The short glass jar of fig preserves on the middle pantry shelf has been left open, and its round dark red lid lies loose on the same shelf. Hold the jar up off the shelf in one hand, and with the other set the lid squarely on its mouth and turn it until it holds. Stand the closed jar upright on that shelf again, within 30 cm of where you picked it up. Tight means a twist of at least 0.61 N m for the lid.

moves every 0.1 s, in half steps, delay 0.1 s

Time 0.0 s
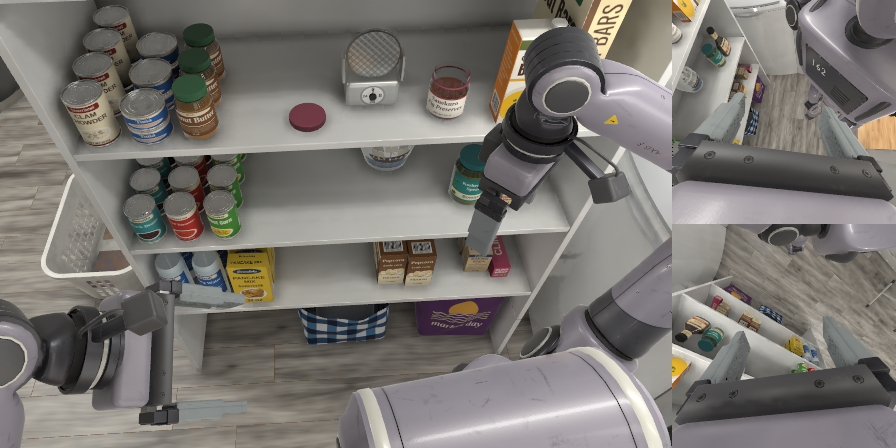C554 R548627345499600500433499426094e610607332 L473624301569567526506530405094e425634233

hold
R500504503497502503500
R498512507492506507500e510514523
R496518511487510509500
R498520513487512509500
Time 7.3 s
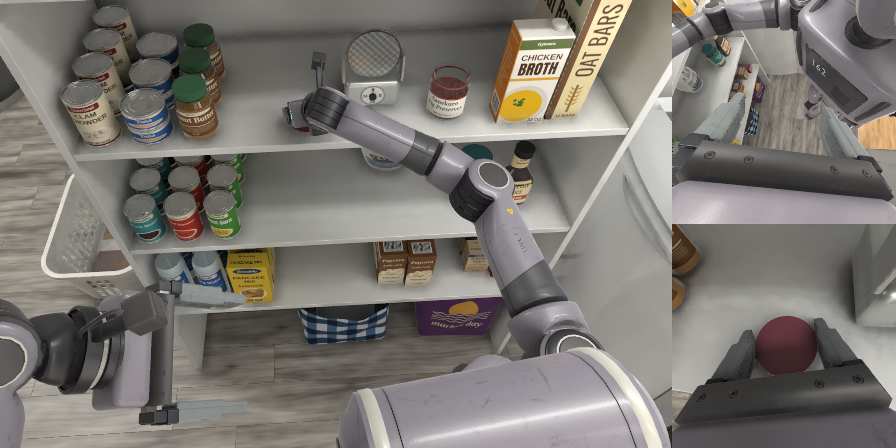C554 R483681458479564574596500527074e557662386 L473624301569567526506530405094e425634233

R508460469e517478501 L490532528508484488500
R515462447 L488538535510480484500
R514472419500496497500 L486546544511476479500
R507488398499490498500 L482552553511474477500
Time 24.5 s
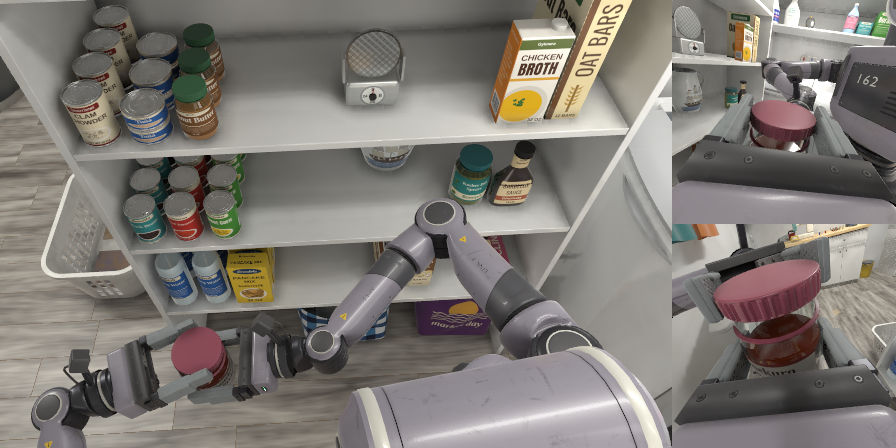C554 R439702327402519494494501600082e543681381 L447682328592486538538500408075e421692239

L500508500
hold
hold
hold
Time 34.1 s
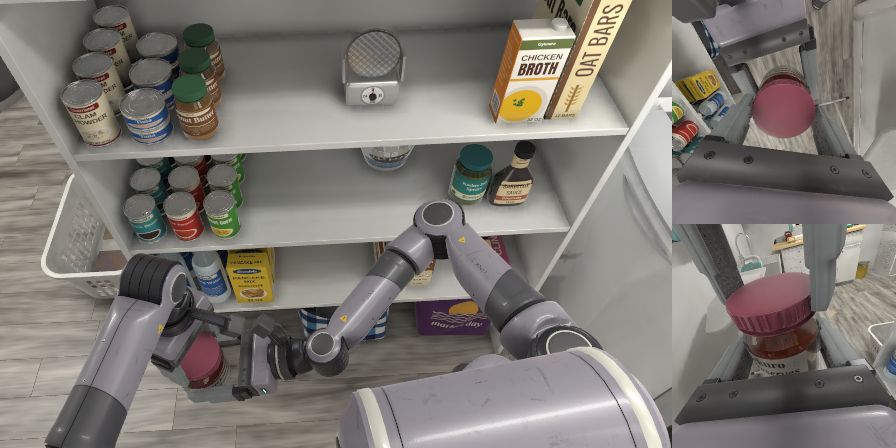C554 R439702328402519497497500600079e543681380 L443687327500600500459500409075e429644257

L500500500502536499500
L502500499502532499500
R500496500498496501490 L504500502503520497500
R499496498497496503490
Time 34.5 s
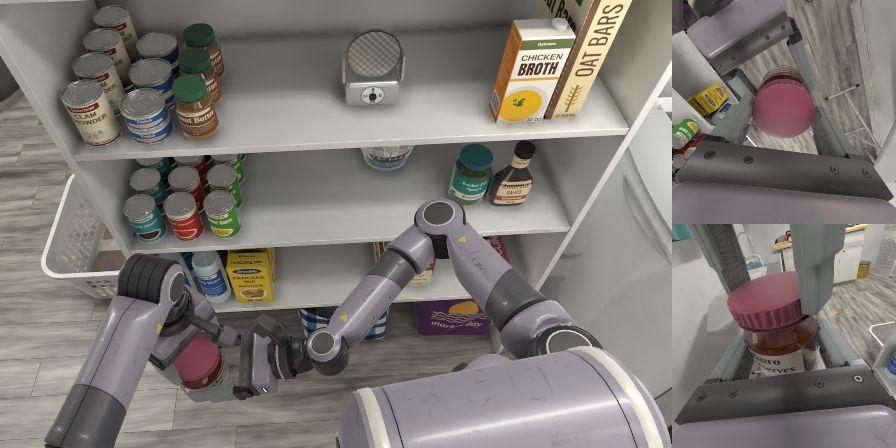C554 R439703328402519496496500600077e543681380 L442688327500600499442499419075e429644257

R499496496497494503490
hold
L506500500
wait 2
L504500502503508497519
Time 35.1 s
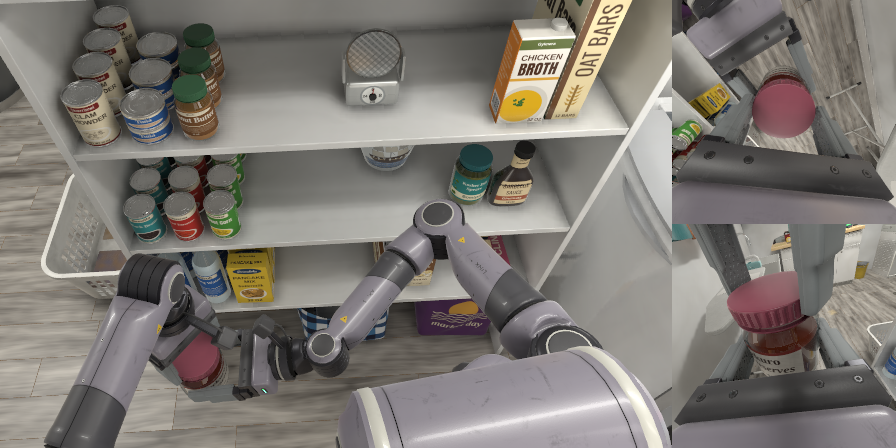C554 R439702328402519497497500600077e543681380 L442688327500600499441499419075e429644257

hold
hold
hold
hold
hold
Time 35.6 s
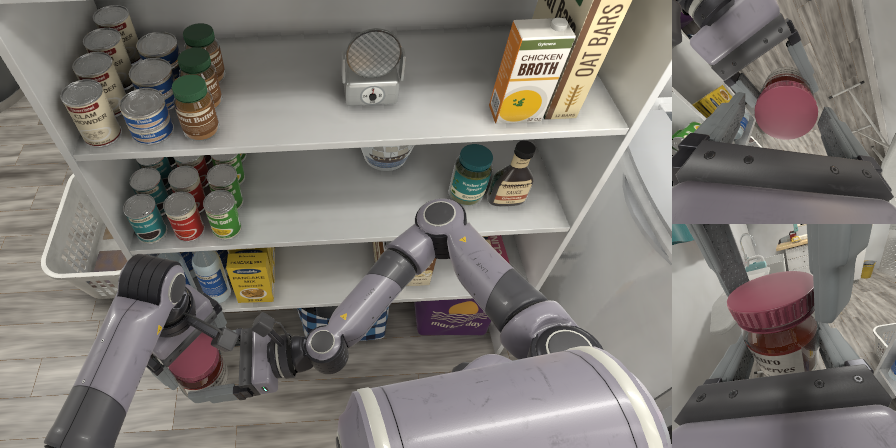C554 R439702327402518493494501600077e544681381 L443688327501600500439500421094e429644257

L499490498
L500474500
R508498501 L503456495
R524496503 L508446482
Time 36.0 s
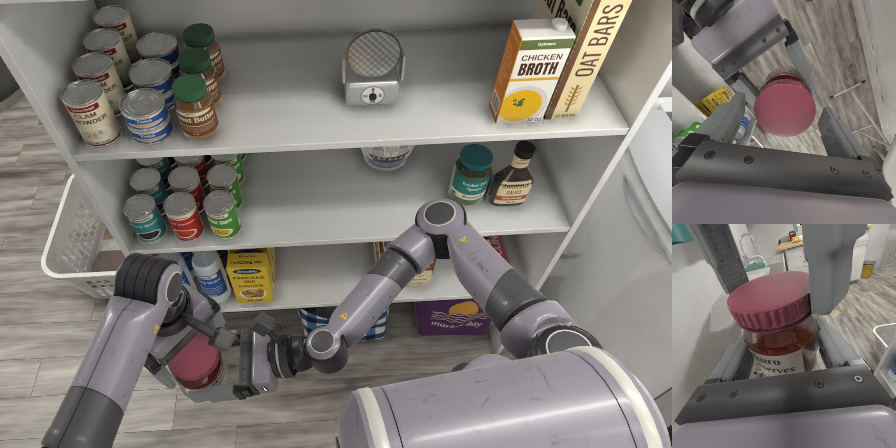C554 R439702327402518494494501600077e544681381 L443685327501600500438501421094e429643257

R545496509500502500500 L512448471
R563496517 L517460464
R575494530500504500500 L515472466
R583488552501506502500 L512480471
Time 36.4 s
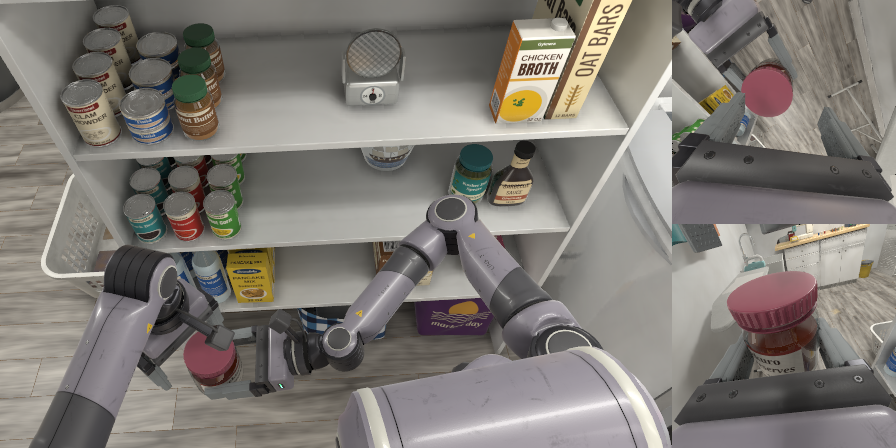C554 R447702329402518494495501600077e550681383 L445676322501600501438501421094e430639253

R583484571501508502500e612476521 L507488481
R575480586500512500500 L506494492
R563478596498514501500
R554476604498514501500
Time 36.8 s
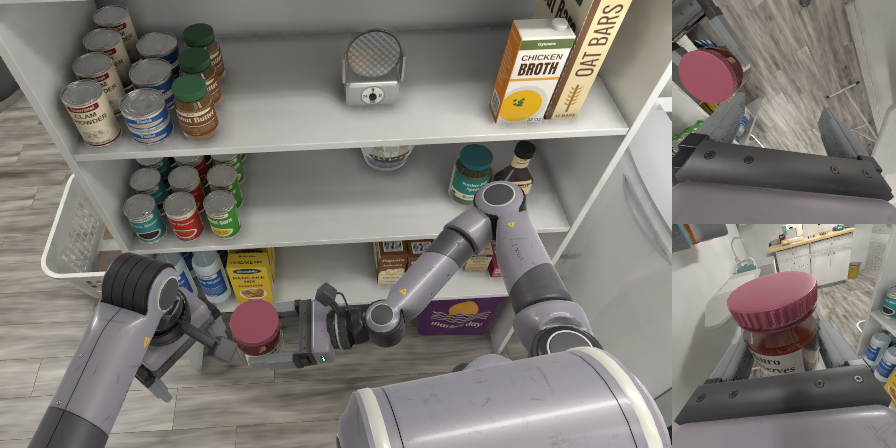C554 R463699342402519500500501600077e572677388 L447673317501600501438501421094e429638250

R550472608501516502500
R551468607501520502500
R553466603500524500500 L499500498
R557462602500526500500
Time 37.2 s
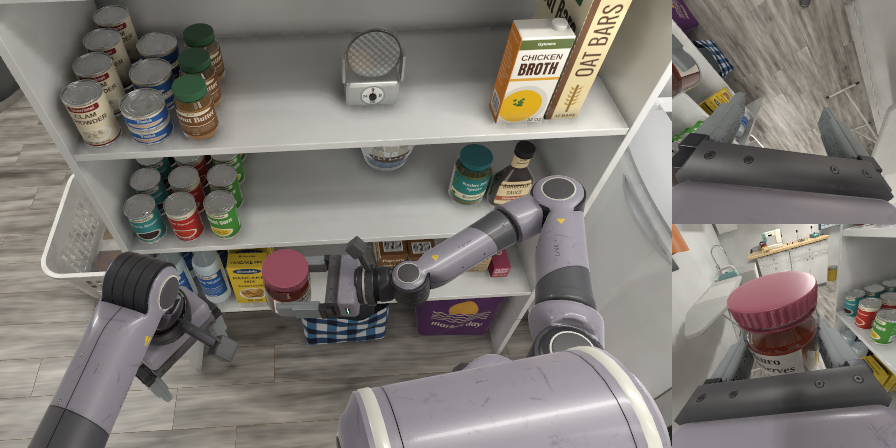C554 R475694364402518511512501599077e594672385 L447673318501600500438501421094e429638250

R562458598500528500500
R565456595500530503500
R568454589500532503500
R571456590500534500500
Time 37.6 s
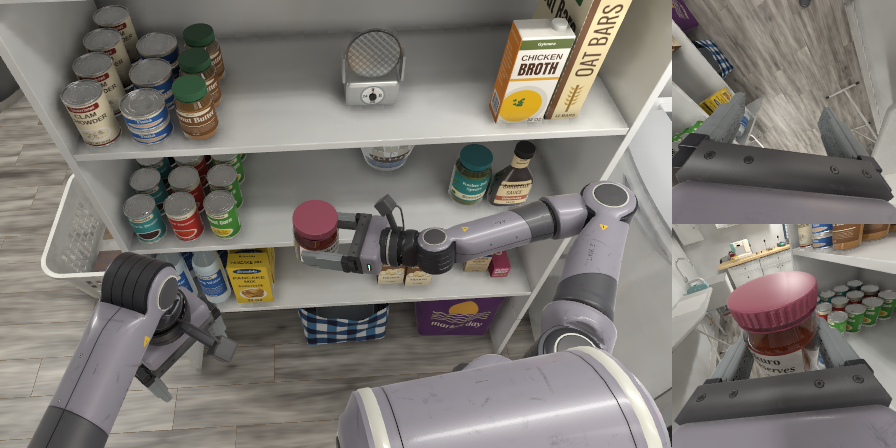C554 R488686385406518530531502595077e610669378 L447673318501600500438501421094e429638250

R577456587500536500500
R581460586500538500500
R588464582500538500500
R591468580500538500500
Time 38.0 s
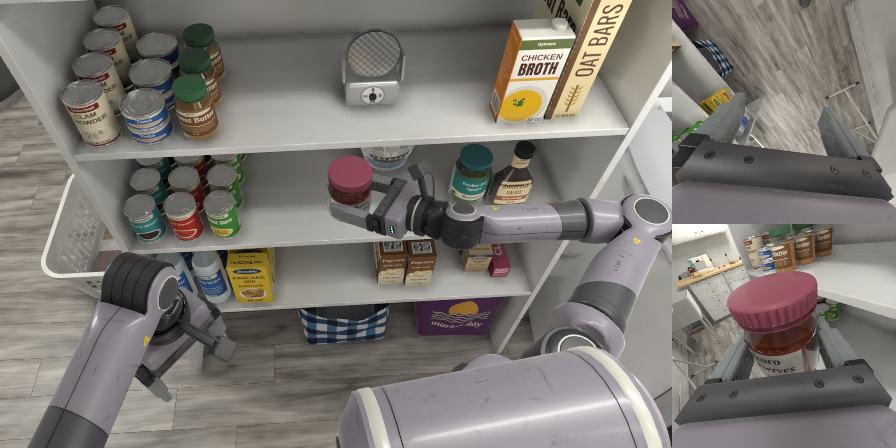C554 R504678403417519553554502584077e621669371 L447673318501600500438501421094e429638250

R594470577501538502500e535512461
R597476574501538502500e532516464
R599478573500536500500e529516466
R599482573500536500500e525510470
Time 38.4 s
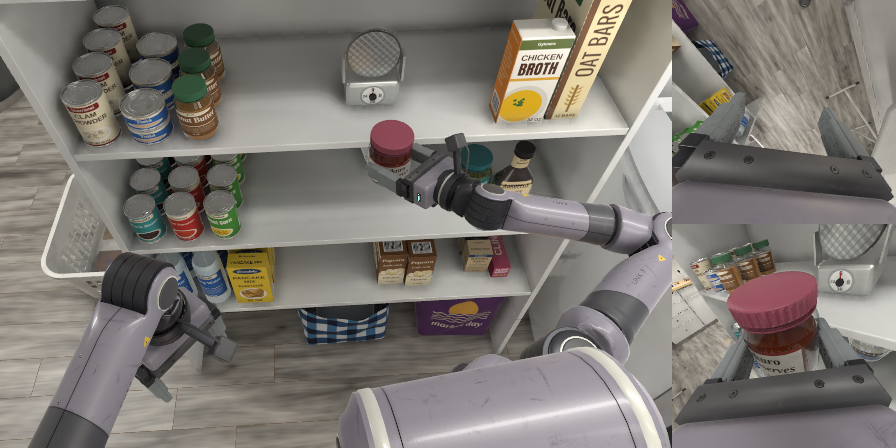C554 R523672419435519573575502566077e629672363 L447673318501600500438501421094e429638250

R593484578500534500500e517506480
R585486588501530502500e511502488
R567490595501522502500e497500503 L500500500
R546496601501514502500
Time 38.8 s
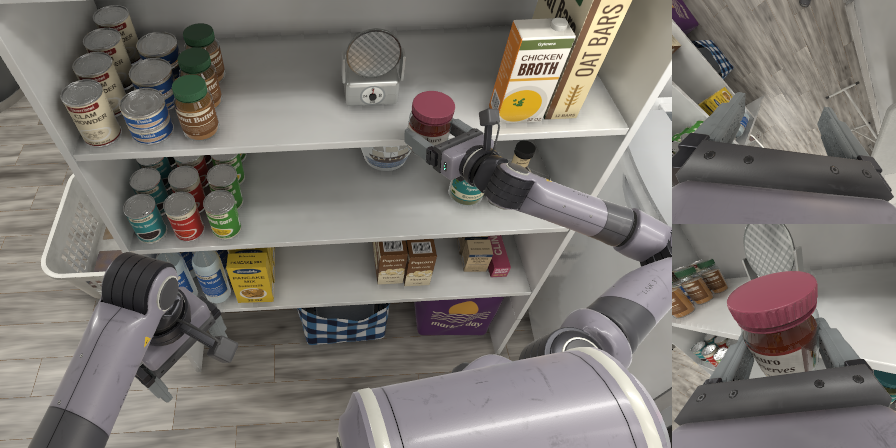C554 R543669435454519587588502547077e633673358 L447673317501600500438501421094e429638250

R525504595
R513512582500502500500
R505516557
R501520531
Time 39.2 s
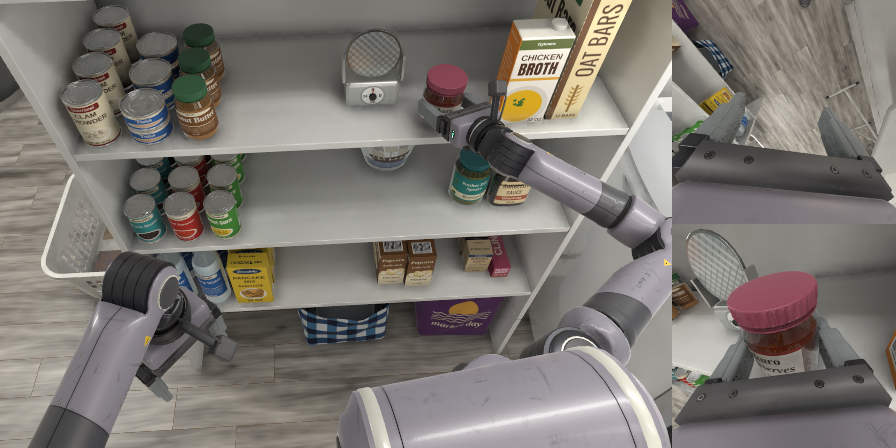C554 R550670453460519589591502541077e630672362 L447673318501600500438501421094e429638250

R498518513
hold
hold
hold
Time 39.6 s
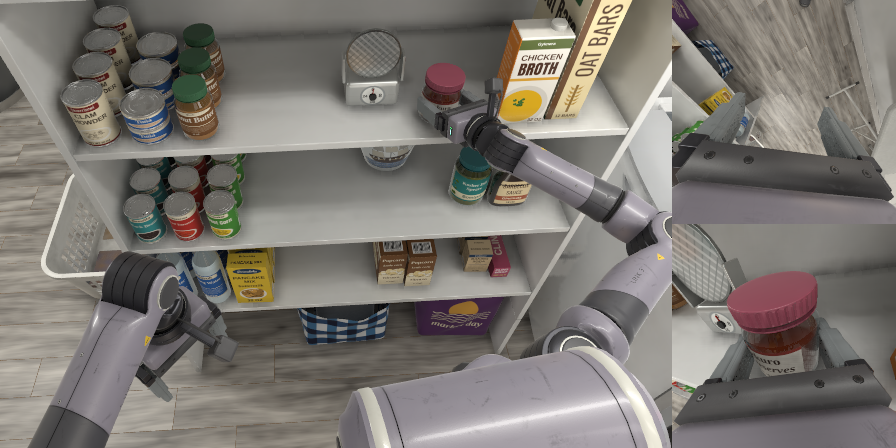C554 R551674460460519590591502541077e628671364 L447673318501600500438501421094e429638250

hold
hold
R497496497
hold
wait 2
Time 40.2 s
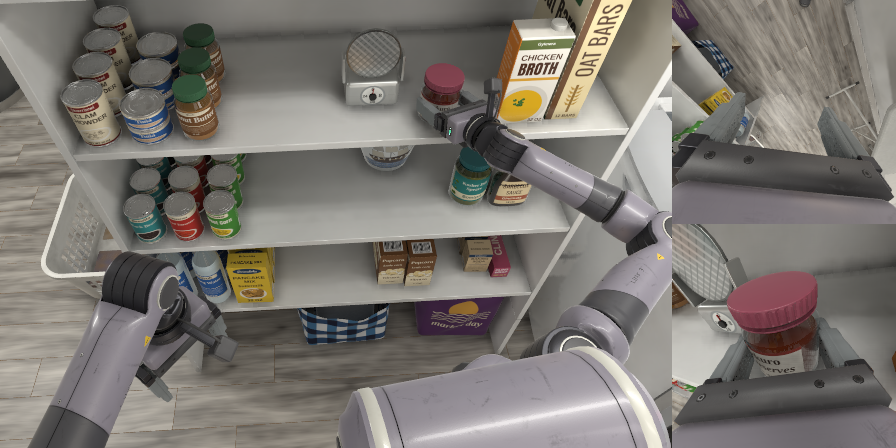C554 R551674459460519589591502541077e628671364 L447673318501600500438501421094e429638250

R500498500502500499500
R500500500
R500502500
R500504497499500498517
hold
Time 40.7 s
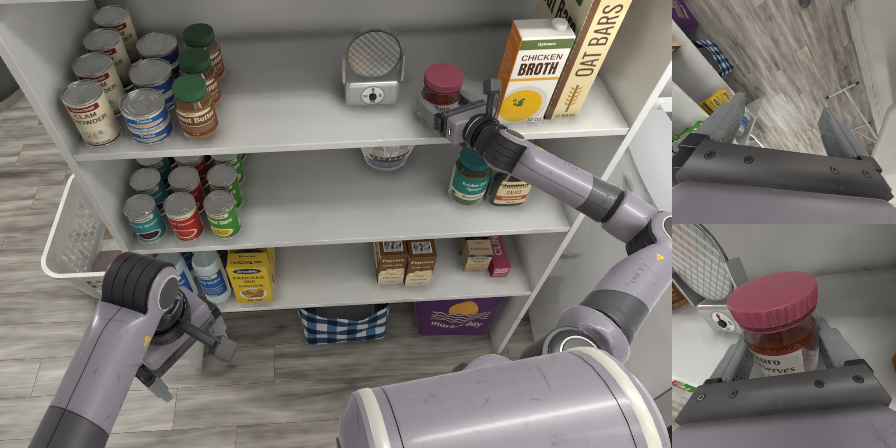C554 R551674459460519590591501541077e628671364 L447673318501600500438501421094e429638250

R500504500
R500504500
R502502499
R508498485
